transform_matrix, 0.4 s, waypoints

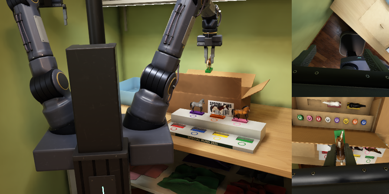R 383 -474 299, 0 -1 -100, -41 -91 0, 17. L 457 264 504, 0 0 -100, 0 -100 0, 110. Base. Camera -997 -123 565, 95 -3 -30, -4 -100 -4
right matrix: 0.912 -0.411 0.005 0.383 -0.411 -0.912 -0.005 -0.474 0.006 0.003 -1.000 0.299; gripper: 0.017
left matrix: 1.000 0.000 -0.002 0.457 0.000 -1.000 0.000 0.264 -0.002 0.000 -1.000 0.504; gripper: 0.110
base: 0.000 0.000 0.000

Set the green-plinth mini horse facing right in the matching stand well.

right matrix: 0.537 -0.844 0.001 0.285 -0.844 -0.537 -0.003 -0.498 0.003 0.001 -1.000 0.297; gripper: 0.012
left matrix: 1.000 0.000 -0.001 0.457 0.000 -1.000 0.000 0.264 -0.001 0.000 -1.000 0.504
